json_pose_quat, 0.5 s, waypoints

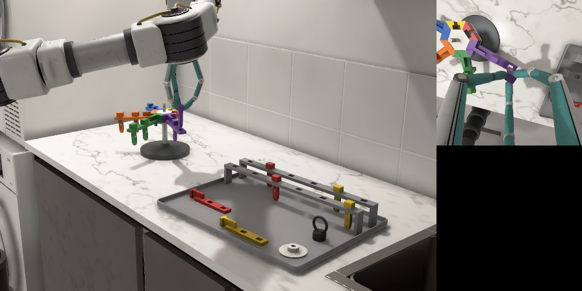R 555 -112 179, 1 5 -100, -23 -97 -5, 13, tips 0 -11 198, 13 7 199, -11 6 199. Base. Camera -357 -1445 588, 59 75 -31, 79 -62 0
{"arm": {"position": [0.555, -0.112, 0.179], "rotation": [0.027, -0.993, 0.116, -0.001], "gripper": 0.013, "thumb": [0.000, -0.011, 0.198], "index": [0.013, 0.007, 0.199], "middle": [-0.011, 0.006, 0.199]}, "base": [0.000, 0.000, 0.000]}

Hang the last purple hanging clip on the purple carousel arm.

{"arm": {"position": [0.555, -0.111, 0.170], "rotation": [0.012, -0.994, 0.112, 0.010], "gripper": 0.000, "thumb": [0.000, -0.004, 0.196], "index": [-0.002, 0.001, 0.194], "middle": [0.004, 0.001, 0.194]}}
